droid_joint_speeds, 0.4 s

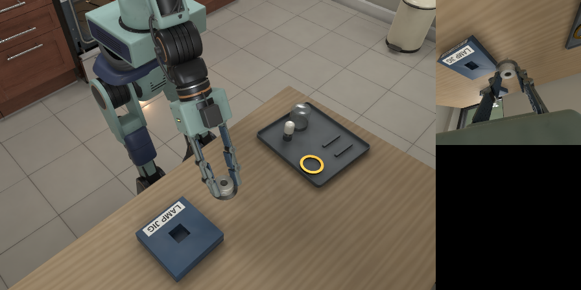R joints 40 28 17 123 -9 -1 -6, 533 -206 116, 52 -12 -85, 22 98 0, 38. Torso joints 418. Base. Camera 842 -527 729, -47 46 -75, 71 71 -1

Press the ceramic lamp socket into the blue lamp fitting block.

[0.68, 0.29, 0.33, -0.33, -0.22, 0.17, -0.22, 0.79, 0.000, 0.000, 0.000, 0.000]
